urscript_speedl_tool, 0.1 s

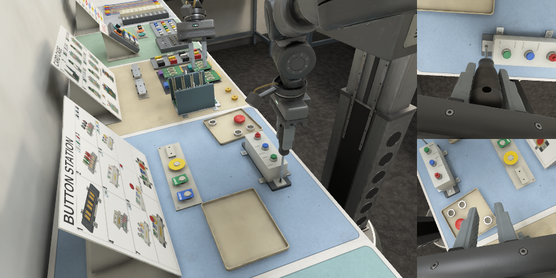R -57 381 842, 3 83 -55, -100 0 -6, 24. L 145 455 552, 0 100 0, -14 0 99, 33. Base. Camera 617, -5 62 78, 100 8 0

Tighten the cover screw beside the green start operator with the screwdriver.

speedl(in_tool([0.000, 0.000, 0.000, 0.00, 0.00, 0.00]), a=5) # right
rq_move(199) # right
speedl(in_tool([-0.003, 0.004, 0.000, 0.03, -0.02, 2.13]), a=5) # left
rq_move(254) # left
set_base([0.000, 0.000, 0.00])
